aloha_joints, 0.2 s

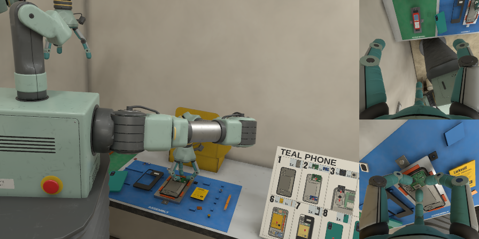R joints 74 69 -90 106 -128 93 4, 423 -409 26, -1 -1 -100, -99 -10 1, 29, tips 0 -24 133, 19 11 133, -19 12 133. L joints 135 11 -99 65 -101 138 -85, 466 46 495, 0 0 -100, 0 -100 0, 142, tips 0 82 147, 71 -41 147, -71 -41 147. Torso joints 354. Base. Camera -669 -278 666, 94 -9 -33, -7 -100 7
[2.353, 0.184, -1.732, 1.137, -1.770, 2.400, -1.477, 1.00, 0.000, 0.082, 0.147, 0.071, -0.041, 0.147, -0.071, -0.041, 0.147, 1.289, 1.210, -1.575, 1.852, -2.231, 1.618, 0.076, 0.21, 0.000, -0.024, 0.133, 0.019, 0.011, 0.133, -0.019, 0.012, 0.133, 0.354, 0.000, 0.000, 0.000]

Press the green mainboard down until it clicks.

[2.353, 0.184, -1.732, 1.137, -1.770, 2.400, -1.477, 1.00, 0.000, 0.082, 0.147, 0.071, -0.041, 0.147, -0.071, -0.041, 0.147, 1.282, 1.213, -1.570, 1.851, -2.225, 1.604, 0.076, 0.15, 0.000, -0.021, 0.133, 0.014, 0.008, 0.133, -0.016, 0.008, 0.133, 0.354, 0.000, 0.000, 0.000]
